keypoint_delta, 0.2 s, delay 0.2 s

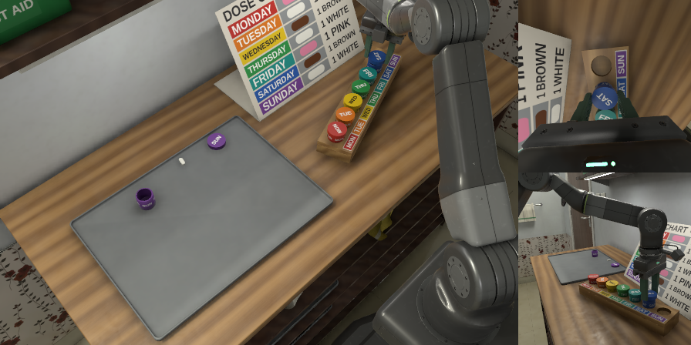R 303 928 1049, 0 100 0, 89 0 -46, 46. Base. Camera 1856, -1 81 58, 100 2 0

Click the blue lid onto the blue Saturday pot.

R498500499509500495491500504 B500500500
